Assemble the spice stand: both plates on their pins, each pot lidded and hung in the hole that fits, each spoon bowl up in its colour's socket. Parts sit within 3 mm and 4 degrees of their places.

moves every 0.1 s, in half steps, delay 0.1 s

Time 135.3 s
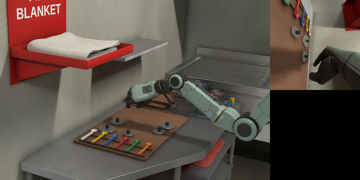C517 R501657690469567568406490467014t520533649i521579650m508553589r486548580e618648627

R424516426504500501500
R426516427504498501500
R426518427504498501500
R435520437503500503500
R453522452
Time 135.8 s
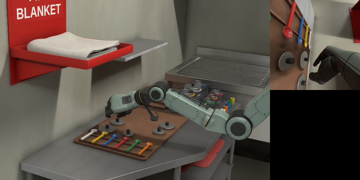C517 R481662670469564570406491467014t520533649i521579650m508553589r486548580e607643619

R474516472
R491506490
hold
hold
hold
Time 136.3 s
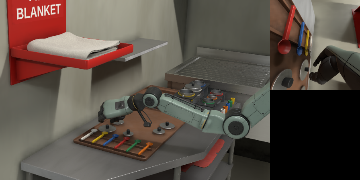C517 R477664666468564570406490467014t520533649i521579650m508553589r486548580e605642618

hold
R499500502
hold
R501500503
hold
hold
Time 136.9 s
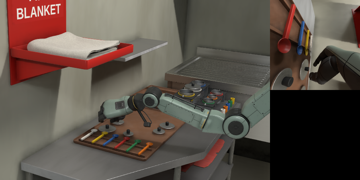C517 R477664667468564570406490467014t520533649i521579650m508553589r486548580e605642618

R500514500
R500526500
R502526501
R502518501
R500510500
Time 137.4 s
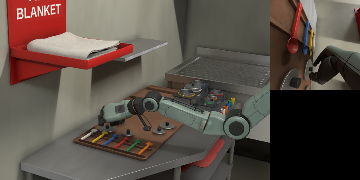C517 R478669667468564570406490467014t520533649i521579650m508553589r486548580e606643618

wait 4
Rt500502500i500498500
Rt500505500i500495500
Rt500505500
Rt500505500i501495500
Rt500504500i501495500
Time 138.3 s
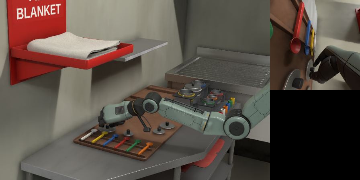C517 R477670667468564570406490467007t520537649i521575650m508553589r486548580e606642618

Rt500504500i501495500
Rt500505500i500495500
Rt500501499i500498499
Rt500505498i500495498m500500499r500500499
Rt501509497i502491497m500500496r500500496
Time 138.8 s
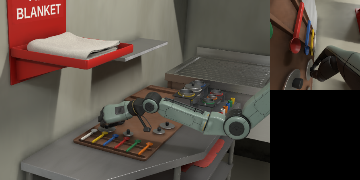C517 R477670667468564570406490467003t520540649i521571650m508553590r486548580e606642618

R500498500t501511497i502490497
R500486500m500500496r500500496
R500472500m500500496r500500497
R500462500m500500496r500500497
R503464499501500498500m500500496r500501497
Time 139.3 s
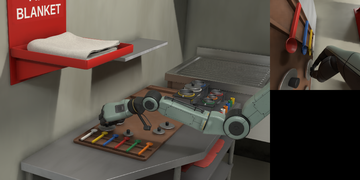C517 R477666667468564570406490466001t520541648i522570650m508553584r487548574e605642618

R501478498m500500496r500501497
R500494500
Rm500500497r500501497
Rm500500497r500501497
R504496501
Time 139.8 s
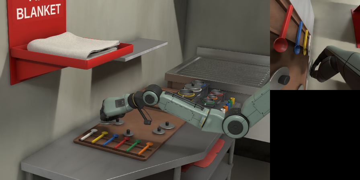C517 R478662667469564570406491466001t519541648i522570650m508553578r486550570e605641618

R515486512m500501498r500501498
R531476526502500501500
R552476544
R571480557502500501500
R579484564504500501500
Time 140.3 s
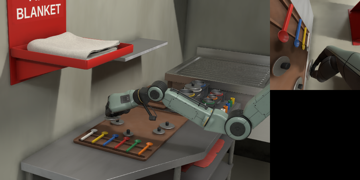C517 R487657674468563571406491466002t519541648i522570650m508554576r486551567e612646621

R578486566504502501500
R578486566504502501500
R577484565504502499500
R578484566504502499500
R578486566504500501500
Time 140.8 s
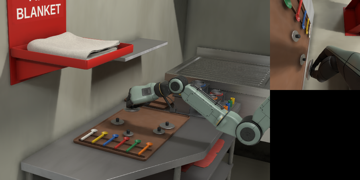C517 R508653692468560573406491466002t519541648i522570650m508554576r486551567e625652626

R578486566504500501500
R578484566504502499500
R578486566504502499500
R578486566504502501500
R578484566504502501500
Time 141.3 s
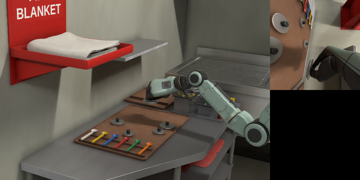C517 R530648711467557575407491466002t519541648i522570650m508554576r486551567e635655631

R578484566504502499500t503509497i501491497r500501500
R577486563504502499500
R577486563
R579484564504502501500
R578484566
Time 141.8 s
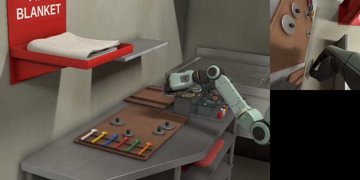C517 R552644729467553578406491466002t521541648i522570650m508554576r486552567e643655638

R577490565502500501500
R572494561504500501500
R557502548
R540512531
R520510516501502498500
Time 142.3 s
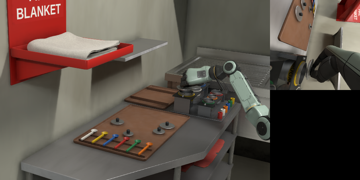C517 R571643744466551579407491466002t521541648i522570650m508554576r486552567e649654644

hold
Rt500509498
R500500500
hold
R500500500501500496500
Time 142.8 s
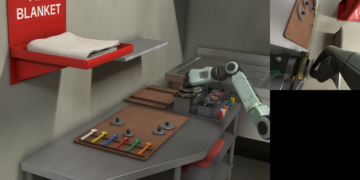C517 R573644746467551579406491466002t520541648i522570650m508554576r486552567e649654644

R498502499503500491500
R498506499503500492500
R500510500501500496500
R500512500
R500512500
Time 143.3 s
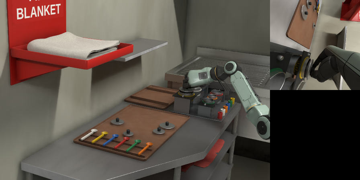C517 R573645746469551580406497466002t520541648i522570650m508554576r486552567e649654644

R500512500
R500510500
R500506500
hold
hold
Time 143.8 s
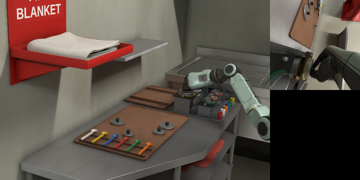C517 R572648746469551580406497466002t520541648i522570650m508554576r486552567e649654643

Rt501505499i501495499
Rt500501500i500500501
Rt500499500i500501500
hold
Rt500499500i500501499
Rt500499500
Rt500497500i499503500
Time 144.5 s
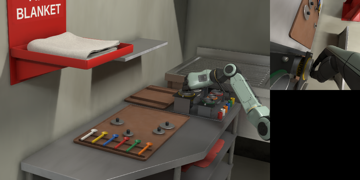C517 R572648746469551580406497466007t519538649i521574650m508554576r486552567e649654643

hold
Rt500499500m500500501r500499501
Rm500499506r500498506
Ri500501500m500499504r500497508
Rm500499508r500497508
Rt500499500m500501505r500499506
Rm500501505r500500504
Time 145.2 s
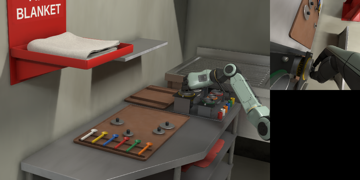C517 R572648746469551580406497466008t519537649i521576650m508553584r487548577e649654643

Rm500500503r500500503
Rm500500503
Rr500500501
R501500498m500500502
hold
Rm500499502
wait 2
R499476497t500497500i499503500
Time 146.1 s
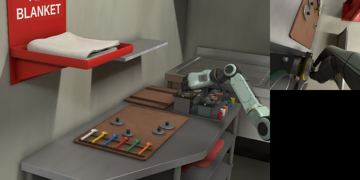C517 R572648746469551580406497466008t519536649i521576650m508552590r486548580e649654643

R497456490
R483470464494500500500
R468498434488500498500
R463518419486500497500i500501500
R462528416486498497500
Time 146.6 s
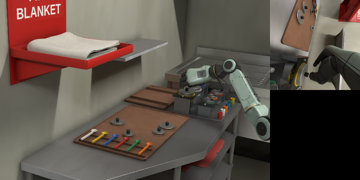C517 R568643735470556577406495466013t519533649i520578650m508552590r486548580e647655639

R462530416486498497500
R462532416486498497500
R460532416485498499500
R460532414484498498500
R460530414484498497500
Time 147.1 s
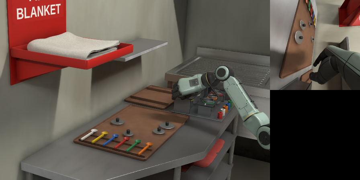C517 R557652711470566569406493466013t519533649i520579650m508552590r486548580e646659627

R462530416486500497500
R461532418485500499500
R464534422487498500500
R473528438492498499500
R481522457494498500500
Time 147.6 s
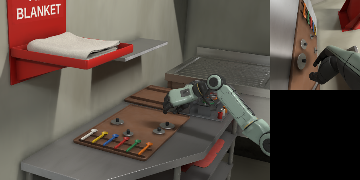C517 R546662688472575560406491467013t519533649i520579650m508552590r486548580e647661619

R490512480
hold
hold
hold
R499514502
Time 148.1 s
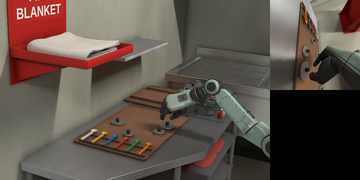C517 R545664684471576558406490466013t519533649i520579650m508552590r486548580e647661618

R501526503
R502526501
R500518500
R500510500
hold
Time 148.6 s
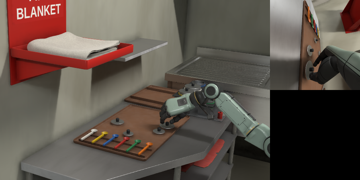C517 R545669684471576558406490466013t519533649i520579650m508552590r486548580e649662616

hold
R500500500501500498500
hold
Rt501502500i500498500
Rt501505500i501495500
hold
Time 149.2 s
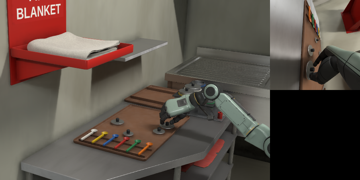C517 R545669684472576558406491466012t519534649i521578650m508552590r486548580e649662616

Rt500505500i500495500
Rt500504500i500495500
Rt500504500i500495500
Rt500502500i501494500
Rt500503499i501496499m500500499
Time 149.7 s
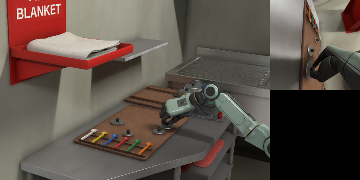C517 R545669684472576558406491466003t520540649i521572651m508552590r486548580e649662616

Rt500507497i501493497m500500497r500500497
Rt501511496i501491496m500499496r500500496
R500498500m500500496
R500486500m500500496r500500496
R500472500t501509498i502491497m500500496
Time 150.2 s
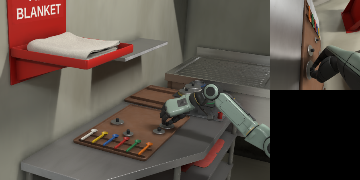C517 R545669684472576558406491466001t520541648i521571650m508552586r487548576e648662617

R500464500m500500496r500500497
R500464500m500500496r500501497
R500478500
Rm500500496r500501497
hold
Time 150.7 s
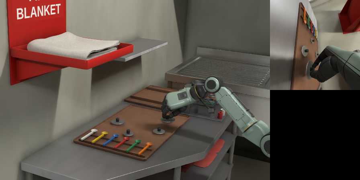C517 R545661684472576558406491466001t519540648i522570650m508552580r486549571e646661619

Rt502510497m500501497r500501497
R502496501
R505478510
R510456520m500501499r500502499
R515434531
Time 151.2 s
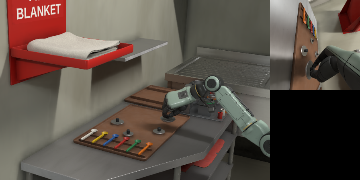C517 R545658686472576558406491466002t520541648i522570650m508553576r486550568e644660621

R518420540
R521418548500500500500
R526426558
R533448573
R538470584
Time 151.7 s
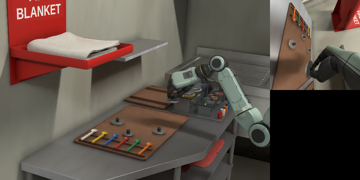C517 R551638699471576558406490466002t520541648i522570650m508554576r486552567e637653637

R541486589
R542494591
R542498591502502501500
R542500591
R540500591
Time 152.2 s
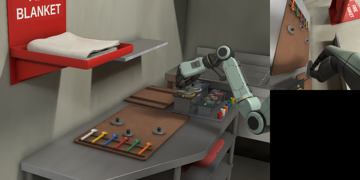C517 R563635724471576558406490466002t520541648i522570650m508554576r486552567e640648651

R540500591
R543500589
R543498589501500503500
R543498589
R543500589
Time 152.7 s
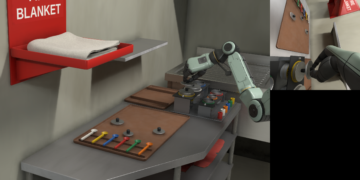C517 R574635750470576558407489466002t520541648i522570650m508554576r486552567e644639666

R542500591
R540498591
R541498589
R541502587
R539512582
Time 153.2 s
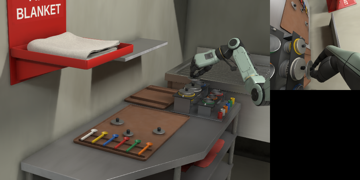C517 R586635775470576558407489466002t520541648i522570650m508554576r486552567e649624681

R533522573
R527530556
R518530538
R510520520
R502508507
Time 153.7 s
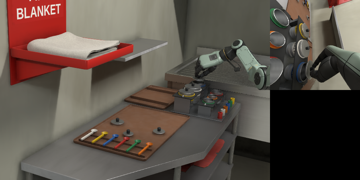C517 R594642792470576558407489466002t520541648i522570650m508554576r486552567e653613689

hold
Rt503510497
hold
R500504500
R500510500502500501500
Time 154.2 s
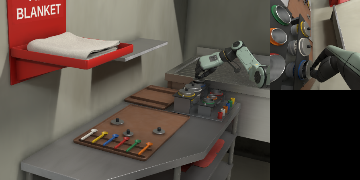C517 R594643792470575559406490466002t521541648i522571650m508554576r486552567e653613689

R500512500
R500512500
R500512500
R500512500
R500510500
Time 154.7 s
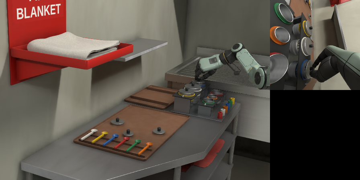C517 R594646792470575560406489466002t522541648i522571650m508554576r486552567e653614689

hold
Rt501509498i501490497
hold
Rt501508498i500491497
Rt501503499i501496499
Rt501500500i501500500
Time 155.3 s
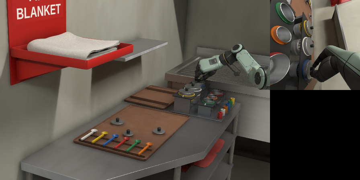C517 R594647792470575559406490466003t520541648i522572650m508554576r486552567e653614688

Rt501499500i501500500
Rt501499500i500501500
Rt501499500
Rt501498500i500501500
hold
Rt501497500
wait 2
Rt502498500
hold
Rt502498501
hold
R500500500t502498501i500501500
R499482497t502494501i499505500m500499503r500499502
R495458496t501492501m500498508r500497507
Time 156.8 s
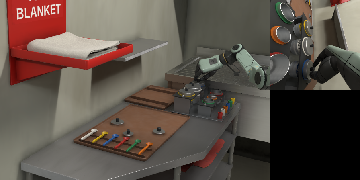C517 R594645792470575559406490466009t522537648i522575650m508554576r486552568e653614688

R473460475t499495501m500498509r500497508
R445484446502500501500t498499500i499502500m500497506r500498508
R428506428504500501500m500499504r500499506
R422514426504500501500
R422518426504500501500t499501500m499500503r500500502
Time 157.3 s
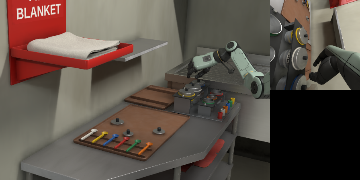C517 R579641778470573561406490466013t520533649i521580650m509551586r487548579e646626679

R425518425m499501502r500500501
R425518425502500501500m500501502
R424518426504500501500
R425518425504500501500m500501502
R425516425
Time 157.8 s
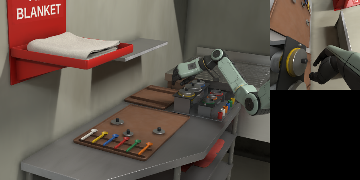C517 R558646757470571563406490467013t519533649i521580650m508552589r487548579e637638663

R424516426504500501500
R424518426
R425518425504500501500
R425516425
R425518425504500501500
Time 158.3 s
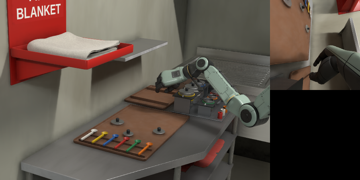C517 R536651736470569566406491467013t519533649i521580650m508552590r487548579e630644650

R424516426
R425518425503498503500
R425516425
R424516426504500501500
R424516426
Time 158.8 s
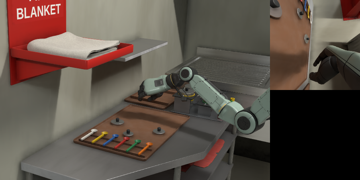C517 R515656715469567568406490467013t519533649i521580650m508552590r487548579e622646639

R425518425504500501500
R425516425
R427516425504500501500
R428518428
R439522438501498503500
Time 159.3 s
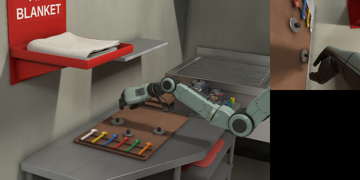C517 R494661694469565570406491467013t519533649i521580650m508552590r487548579e613645629

R457522455501498503500
R477516475
hold
R500500500
hold
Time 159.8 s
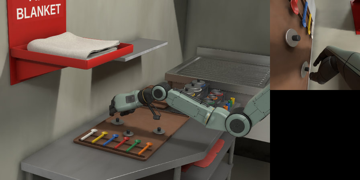C517 R488664688468564570406490466013t519533649i521580650m508552590r487548579e610644627

hold
R501510503
R501524504
R501528503
R502522501
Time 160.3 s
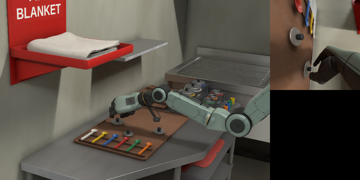C517 R488668689468564570406490466013t519533649i521580650m508552590r487548579e611644627

R500512500
R500504500
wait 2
Rt500501500i500498500
Rt500504500i500495500
Rt500505500i500494500
Rt500505500i500493500
